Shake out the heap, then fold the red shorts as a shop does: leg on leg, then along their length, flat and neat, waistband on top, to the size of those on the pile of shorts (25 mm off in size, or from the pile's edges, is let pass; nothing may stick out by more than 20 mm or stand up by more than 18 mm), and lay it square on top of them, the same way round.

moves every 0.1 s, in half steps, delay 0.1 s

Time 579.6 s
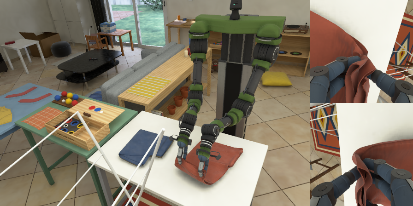C531 R515736484480588457537547580000t500495645i512510648m488511648e553712605 L540743466482591463459459418001t500508643i512491645m488491645e620712562

R524446542489502505500 L521436536475498512500
R522448543487502506500 L523436540476498511500
R523450544487500506500 L524436542480500509500
R525450544487500506500 L526436545482500508500
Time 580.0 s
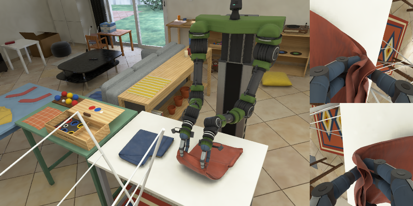C531 R518728489477585453536553577000t500495645i512510648m488511648e556716611 L543733471476584451463446425000t500508643i512491645m488491645e626718569

R526452545487500506500 L527438549484498508500
R526456545487500506500 L531442552484498508500
R526458545487500506500 L532444554484498508500
R525462544487500506500 L532446554486498507500
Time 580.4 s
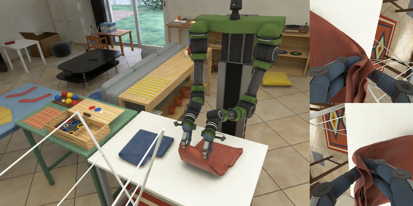C531 R521722495475582448535558574000t500495645i512510648m488511648e558719616 L547725477474579445465439429000t500508643i512491645m488491645e629721574

R524466542489500505500 L531450552486498507500
R522468538489500505500 L530454550487500506500
R521472535491500504500 L527462545489500505500
R515480526 L520472533
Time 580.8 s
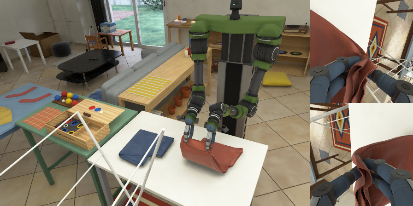C531 R525716502473577442533564570000t500495645i512510648m488511648e560723623 L552717485471573438469432434000t500508643i512491645m488491645e636725581

R509488515496500502500
hold
hold
hold
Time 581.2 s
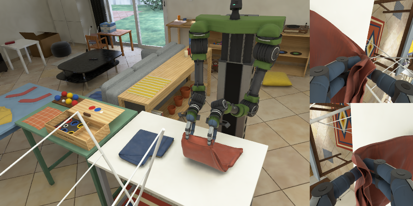C531 R527714504472575441532566568000t500495645i512510648m488511648e561724625 L554714488470571437469430436000t500508643i512491645m488491645e637726582

hold
B496500500
B484500500
B467501500
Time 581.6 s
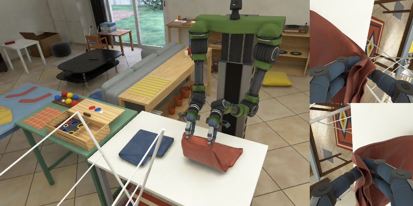C531 R527714504472576441532566568000t500495645i512510648m488511648e561724625 L554714488470571437469430436000t500508643i512491645m488491645e637726583

B455502500
B451502500
B456501499
B470501499
